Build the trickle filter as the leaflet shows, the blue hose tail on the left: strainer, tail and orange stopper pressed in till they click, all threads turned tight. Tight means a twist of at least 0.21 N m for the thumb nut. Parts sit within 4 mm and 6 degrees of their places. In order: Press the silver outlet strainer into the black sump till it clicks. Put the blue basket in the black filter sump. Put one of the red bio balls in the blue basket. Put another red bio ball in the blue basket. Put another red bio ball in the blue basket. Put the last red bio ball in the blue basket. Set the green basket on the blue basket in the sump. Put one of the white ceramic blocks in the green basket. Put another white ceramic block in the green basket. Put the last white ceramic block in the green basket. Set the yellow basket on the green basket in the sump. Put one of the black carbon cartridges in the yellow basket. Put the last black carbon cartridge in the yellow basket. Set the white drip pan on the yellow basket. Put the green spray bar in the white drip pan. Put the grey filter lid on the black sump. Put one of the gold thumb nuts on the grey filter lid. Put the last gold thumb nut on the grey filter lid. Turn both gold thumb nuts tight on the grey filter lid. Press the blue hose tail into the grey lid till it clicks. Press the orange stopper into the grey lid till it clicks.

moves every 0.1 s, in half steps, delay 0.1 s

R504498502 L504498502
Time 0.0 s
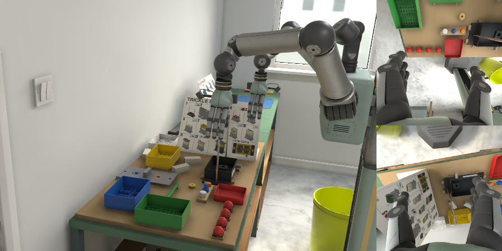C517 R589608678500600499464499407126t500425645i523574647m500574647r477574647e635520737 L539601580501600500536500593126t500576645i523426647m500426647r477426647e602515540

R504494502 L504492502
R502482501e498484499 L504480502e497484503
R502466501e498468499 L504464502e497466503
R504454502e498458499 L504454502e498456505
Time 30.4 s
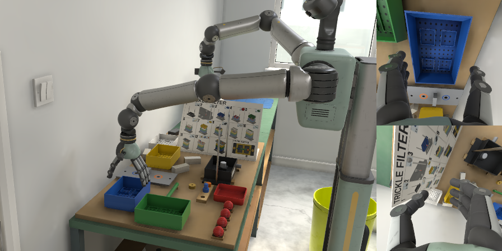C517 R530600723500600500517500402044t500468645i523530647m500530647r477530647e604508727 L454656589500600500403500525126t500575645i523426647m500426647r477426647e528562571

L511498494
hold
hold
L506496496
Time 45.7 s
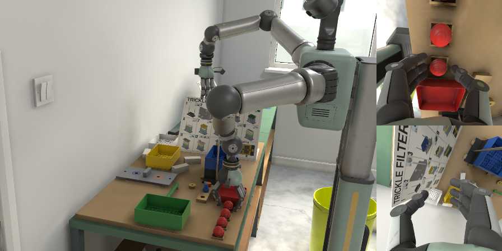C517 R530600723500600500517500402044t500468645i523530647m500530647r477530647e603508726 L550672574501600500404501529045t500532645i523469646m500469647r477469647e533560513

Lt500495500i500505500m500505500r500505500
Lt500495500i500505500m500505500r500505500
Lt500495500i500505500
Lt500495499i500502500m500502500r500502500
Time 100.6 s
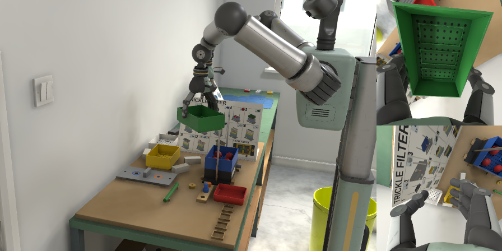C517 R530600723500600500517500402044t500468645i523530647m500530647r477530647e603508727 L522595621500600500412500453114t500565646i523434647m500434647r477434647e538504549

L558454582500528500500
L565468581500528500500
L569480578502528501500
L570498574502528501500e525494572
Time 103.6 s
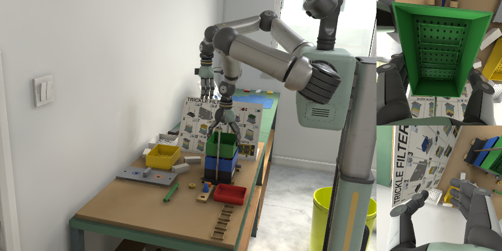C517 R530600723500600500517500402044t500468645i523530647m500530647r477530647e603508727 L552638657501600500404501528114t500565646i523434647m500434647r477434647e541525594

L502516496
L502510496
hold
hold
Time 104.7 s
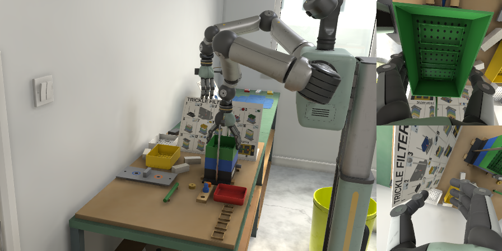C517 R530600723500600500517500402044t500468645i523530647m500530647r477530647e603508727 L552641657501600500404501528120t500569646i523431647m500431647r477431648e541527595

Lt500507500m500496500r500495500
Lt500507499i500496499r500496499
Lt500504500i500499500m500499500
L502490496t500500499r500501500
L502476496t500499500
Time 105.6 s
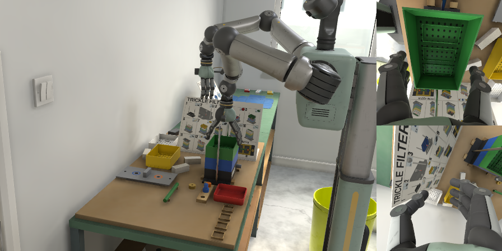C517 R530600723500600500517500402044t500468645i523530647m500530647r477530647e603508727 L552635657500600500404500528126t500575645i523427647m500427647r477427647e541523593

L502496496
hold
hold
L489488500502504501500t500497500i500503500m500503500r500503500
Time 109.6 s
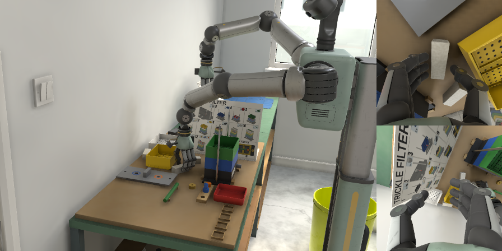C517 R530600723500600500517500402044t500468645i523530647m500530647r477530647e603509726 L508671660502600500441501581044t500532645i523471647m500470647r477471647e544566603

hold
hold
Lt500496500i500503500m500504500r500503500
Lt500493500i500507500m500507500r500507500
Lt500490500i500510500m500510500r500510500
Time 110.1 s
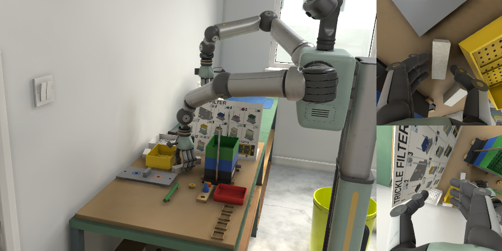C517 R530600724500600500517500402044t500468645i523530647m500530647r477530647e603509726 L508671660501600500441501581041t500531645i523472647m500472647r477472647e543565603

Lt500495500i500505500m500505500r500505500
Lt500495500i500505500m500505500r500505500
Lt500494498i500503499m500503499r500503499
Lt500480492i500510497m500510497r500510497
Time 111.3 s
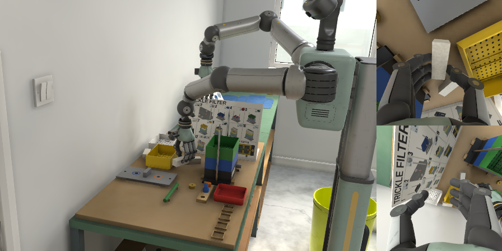C517 R530600723500600500517500402044t500468645i523530647m500530647r477530647e603509727 L508658660500600498426501568024t500521644i523479646m500479646r477480646e541557600

L507440494497464503500
L509442493497462503500
L512448492497462503500i500515495m500515495r500515495e503470503
L519454491497464501500t500476490e502466501
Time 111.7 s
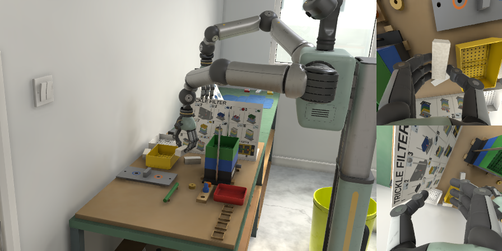C517 R530600724500600500517500402044t500468645i523530647m500530647r477530647e603508727 L509646660499600496411501545024t500521644i523480646m500480646r477480646e539550599

L522454490497464503500e504462502
L525458487497464503500t500477490r500514495e503466499
L530462487497464503500e502470496
L531464485497464503500e501470494
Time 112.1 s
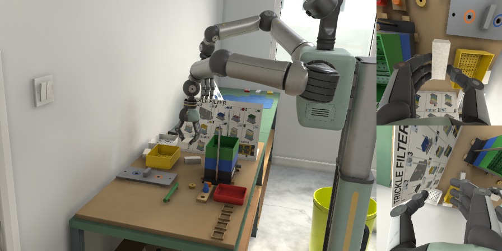C517 R530600724500600500517500402044t500468645i523530647m500530647r477530647e603508727 L513637658498600492402500519024t500521644i523480646m500480646r477480646e539541597

L533466484497464503500e502468495
L536468483498464505500e502468495
L538472484498464505500e504468495
L538472482498464504500e505468498
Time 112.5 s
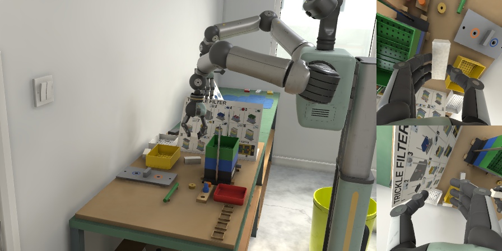C517 R530600723500600500517500402044t500468645i523530647m500530647r477530647e603508727 L519631655497599490400497495024t500521644i523480646m500480646r477480646e539535595

L540472483497462503500e508468497
L540472483498464505500e509470500
L540472483498464505500e510468498
L540474483498464505500t500478491i500514495m500514495e512466498
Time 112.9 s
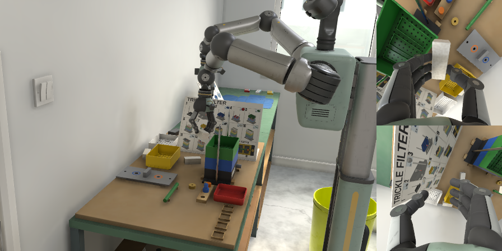C517 R530600724500600500517500402044t500468645i523530647m500530647r477530647e603508727 L527625652496599487405492468024t500521644i523480646m500480646r477480646e540528593

L538476482498464505500e513470501
L538478484498464505500e513474501
L538478484498464505500e514474504
L535482485497464507500e515474505
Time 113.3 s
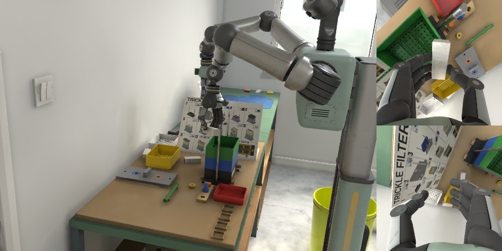C517 R530600724500600500517500402044t500468645i523530647m500530647r477530647e603508726 L536619648495599483420486441024t500521644i523480646m500480646r477480646e543519592

L532488486499464508500e515476506
L530494487499464506500e516480509
L525500487499462506500e515484511
L519512491499464508500e511500516
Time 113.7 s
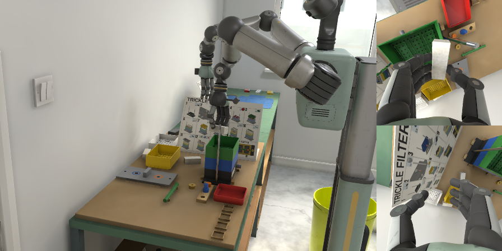C517 R530600724500600500517500402044t500468645i523530647m500530647r477530647e603508727 L542617646495598481437482425024t500521644i523480646m500480646r477480646e545515592

L511526494499466508500e501520518
L509544495499466508500
L503558497499466508500
L502560496499474506500
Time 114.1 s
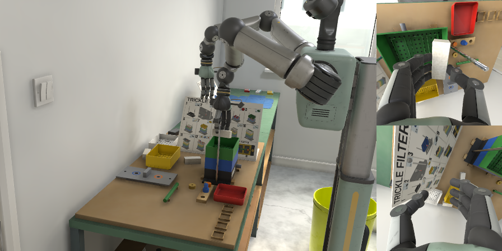C517 R530600724500600500517500402044t500468645i523530647m500530647r477530647e603508726 L545625645494597478464477410024t500521644i523480646m500480646r477480646e545520597

L502550496500488504500
L502532496
L503512497
hold
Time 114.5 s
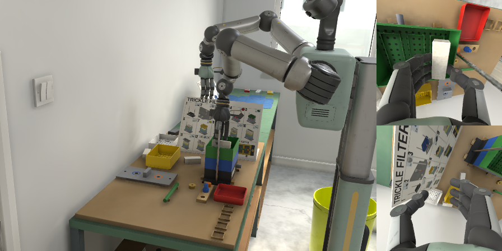C517 R530600724500600500517500402044t500468645i523530647m500530647r477530647e603508727 L545635645494597476472476407024t500521644i523480646m500480646r477480646e544526598

hold
L501498498
L499504497501500498500
L499512497503500497500
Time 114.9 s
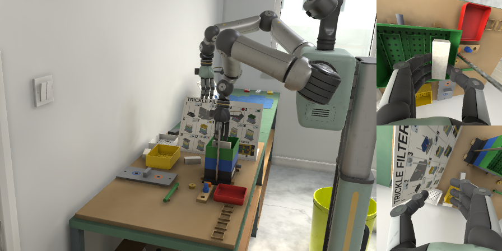C517 R530600724500600500517500402044t500468645i523530647m500530647r477530647e603508726 L545635645493597477472476407024t500521644i523480646m500480646r477480646e544526598

L499520497503500497500
L502526496
L502526496
L502522496
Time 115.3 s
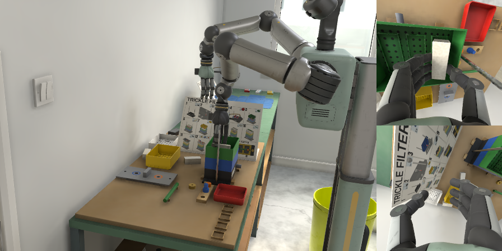C517 R530600723500600500517500402044t500468645i523530647m500530647r477530647e603508726 L545639645495597478472478407024t500521644i523480646m500480646r477480646e542529598

L501512498
L501504498
hold
hold
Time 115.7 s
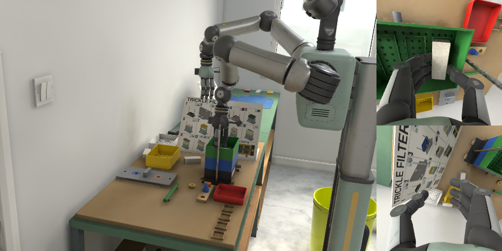C517 R530600724500600500517500402044t500468645i523530647m500530647r477530647e603508727 L545643645495597478472478407024t500521644i523480646m500480646r477480646e542532599

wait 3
L501498498
hold
hold
L503500499t500483494i500511496m500511497r500511497
Lt500494498i500504499m500504499r500504499
Lt500501500i500499500m500499500r500499500
hold
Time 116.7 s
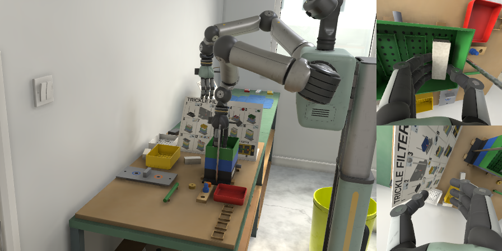C517 R530600723500600500517500402044t500468645i523530647m500530647r477530647e603508726 L545643645495597478472478407025t500523644i523480646m500480646r477480646e542532599

Li500499500m500499500r500499500
Lt500500499i500499500m500499500r500499500
Lt500501500i500498500m500498500r500498500
Li500498500m500498500r500498500
Lt500501500
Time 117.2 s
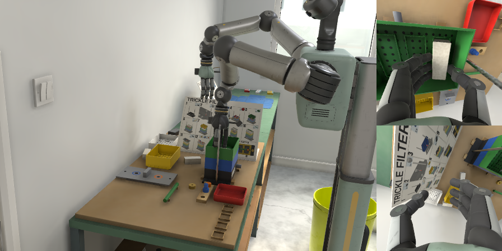C517 R530600723500600500517500402044t500468645i523530647m500530647r477530647e603508726 L545643645495597478472478407030t500525644i523477646m500477647r477477646e542532599

L502498496
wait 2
R502500496
R500510489
R496526479e484526506 L501496498e503494503
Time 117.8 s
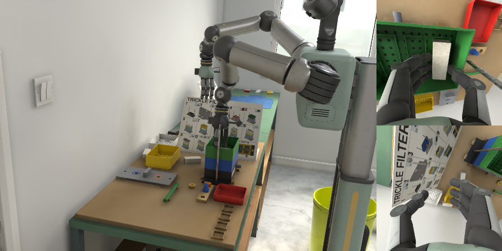C517 R530601723500600500517500402044t500468645i523530647m500530647r477530647e603509727 L545643645495597478472478407031t500525644i523476647m500476647r477477646e542532599

R492550464e474544510 L501484498
R488570453e466546503 L499466497
R486582446e461554500 L490444493503506499500
R486586442e457562499 L479430484503514497500i500499500m500499500r500499500
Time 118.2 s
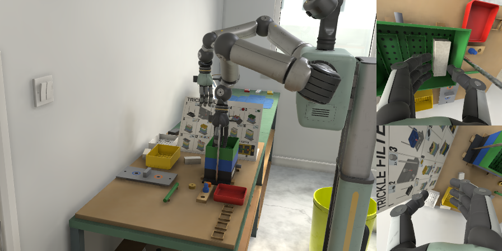C517 R527613716501600500517500401044t500468645i523530647m500530647r477530647e596519728 L544638645495597478471478407031t500526644i523476647m500476647r477477646e543526597

R484586441499500502500e456556492 L452442466502520495500
R484586443e455560487 L427462446503524493500t500501501
R484586443e454568484 L423472431503528493500m500499500r500499500
R485586443 L431472422503530493500
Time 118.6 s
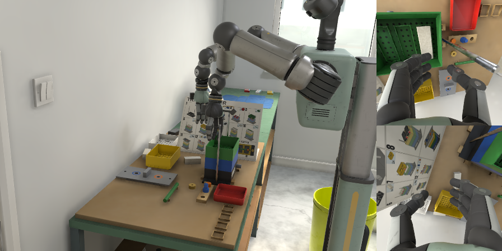C517 R524633704501600500517500401044t500468645i523530647m500530647r477530647e587532725 L532627637496598482456482412033t500526645i523476647m500476647r477476647e539517583

R487586444 L441470415505532493500
R487584444 L449468412505532493500
R487582444 L450466409505532493500e496468413
R487576449 L451468407505532493500e496480409
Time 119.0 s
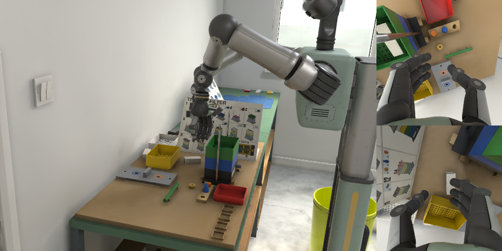C517 R521650693501600500517499401044t500468645i523530647m500530647r477530647e580541721 L521622622497599486438487423034t500527645i523475647m500475647r477475647e536512568

R491560461 L453468408504532495500e494494404
R493536475 L454470410504530495500e494506408
R498514488 L453468412504528495500e499508412
L454468410503528497500
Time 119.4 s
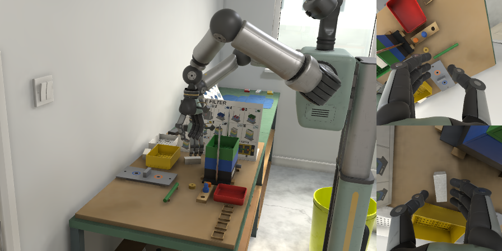C517 R518664684501600500517499401044t500468645i523530647m500530647r477530647e574550714 L508614600499600491419494442034t500527645i523475647m500475647r477475647e536510541

L456468411503530497500
R502498501 L456466411503530497500e516500433
L454468410503528497500e515510437
L454470410503528497500
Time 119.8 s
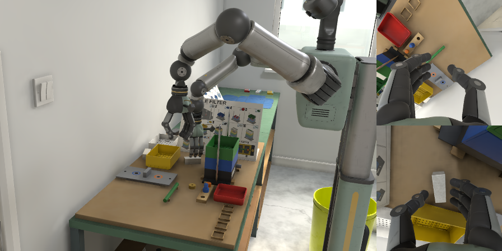C517 R518663684500600500517499401044t500468645i523530647m500530647r477530647e574550714 L500608583500600495409497458034t500527645i523475647m500475647r477475647e539509529

R503498499 L456470411503528497500
L459468419504528500500
L471476437503520499500
L482484462500512500500
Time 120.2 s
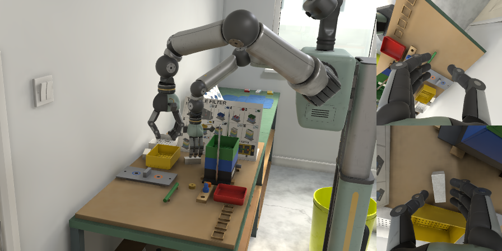C517 R518663684500600500517500401044t500468645i523530647m500530647r477530647e574550714 L489601563501600499402501479034t500527645i523475647m500475647r477475647e544509516

L490492483500506500500
hold
L504498502
hold
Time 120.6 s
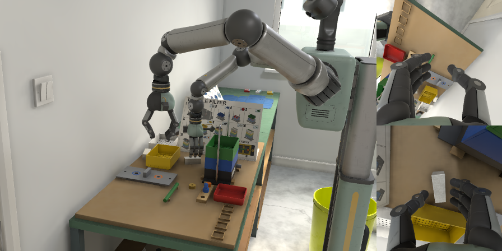C517 R518664684500600500517500401044t500468645i523530647m500530647r477530647e574550714 L486600559502600500401502483034t500527645i523475647m500475647r477475647e544509516

hold
hold
R501498503 L503498503
R503498503 L505498504
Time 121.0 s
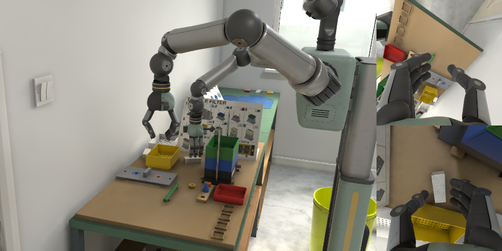C517 R518663684500600500517500401044t500468645i523530647m500530647r477530647e574550714 L487600559501600499401501483034t500527645i523475647m500475647r477475647e544509516

hold
hold
hold
R494512499
R489526500502500501500
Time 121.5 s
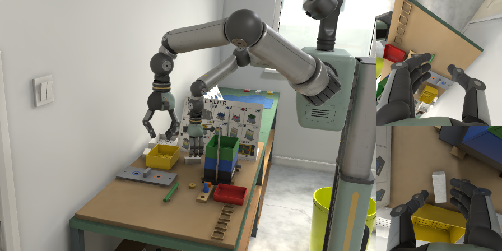C517 R518664684500600500517500401044t500468645i523530647m500530647r477530647e574551714 L487600560501600499401501483034t500527645i523475647m500475647r477475647e544509516

R494534499
R498532499
R503520499
hold
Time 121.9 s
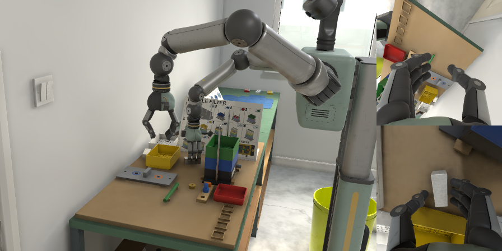C517 R516671684500600500517500401044t500468645i523530647m500530647r477530647e572555711 L487600559502600499401501483034t500527645i523475647m500475647r477475647e544509516

hold
hold
R502500501t500502500i500498500m500498500r500498500
Rt500506500i500495500m500495500r500495500
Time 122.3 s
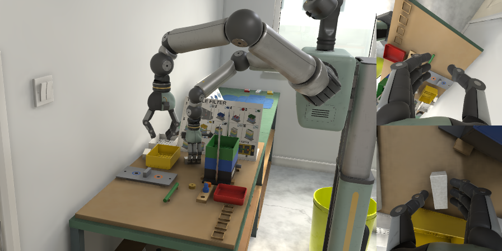C517 R516671684500600500517500401044t500468645i523530647m500530647r477530647e572555711 L487600559501600499401501483034t500527645i523475647m500475647r477475647e544509516

Rt500509500i500491500m500491500r500491500
Rt500501500i500499500m500499500r500499500
Rt500511497i500495499m500495499r500495499
Rt500502500i500499500m500499500r500499500
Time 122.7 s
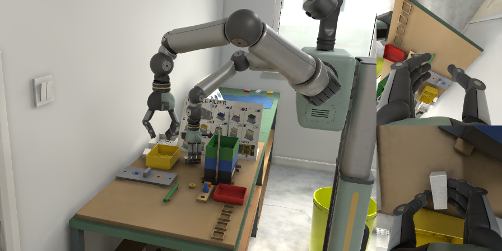C517 R516671684500600500517500401033t500474645i523525646m500525646r477525646e572556711 L487600559501600499401501483034t500527645i523475647m500475647r477475647e544509516

Rt500505500i500495500m500495500r500495500
Rt500498501
Rt500508498i500496499m500496499r500496499
Rt500523490i500490496m500490496r500490496
R502496501t500535481i500483494m500483494r500484494 L502498501500502500500
